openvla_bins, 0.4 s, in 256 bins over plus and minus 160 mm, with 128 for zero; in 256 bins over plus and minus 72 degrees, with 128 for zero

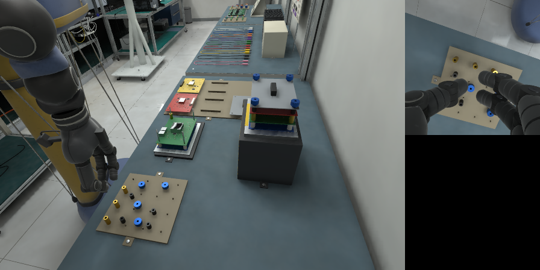R -242 111 547, 6 77 63, -5 -63 77, 13, tips 0 -18 177, 15 18 178, -15 17 178. Base. Camera 538, -7 -78 -62

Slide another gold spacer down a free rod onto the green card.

123 177 133 128 127 127 21 128 128 128 128 128 128 128 128 128 128 128 128
